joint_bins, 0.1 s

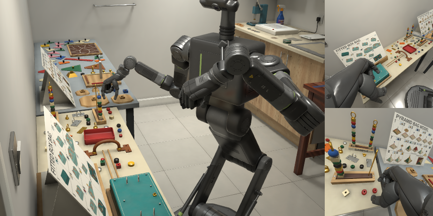R joints -27 21 72 114 48 -81 13, 166 -618 85, 23 17 -96, 57 -82 -1, 29, tips 15 16 124, 15 77 126, 6 43 74, -10 40 66, -21 39 59. L joints 75 52 -39 99 103 -91 15, 429 202 375, -27 -28 -92, -76 65 2, 29, tips 15 -16 124, 15 -78 125, 6 -44 74, -10 -41 66, -22 -39 59. Torso joints 344. Base. Camera 1233 871 826, -64 -65 -41, -71 70 1

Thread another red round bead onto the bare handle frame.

129 127 126 123 123 132 128 78 128 128 128 128 128 128 128 128 128 128 128 128 128 128 128 128 128 128 128 128 128 128 78 128 128 128 128 128 128 128 128 128 128 128 128 128 128 128 128 128 128 128
